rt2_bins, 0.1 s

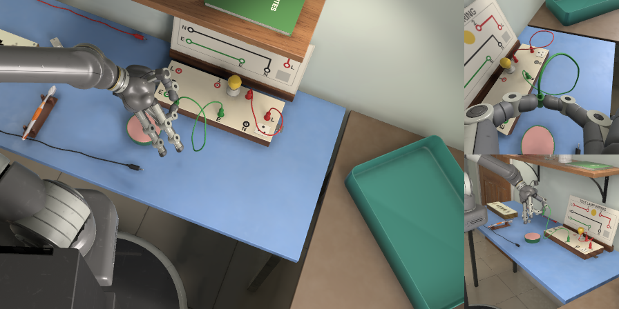R 430 -223 209, 9 -73 -68, -99 -2 -12, 6, tips 0 -18 157, 30 126 156, 0 12 160, -30 125 156. Base. Camera -256 -244 1410, 42 -9 -90, 1 -99 11

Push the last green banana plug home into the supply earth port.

0 139 130 120 118 132 134 255 128 128 128 128 128 128 128 128 128 128 128 128 128 128 128
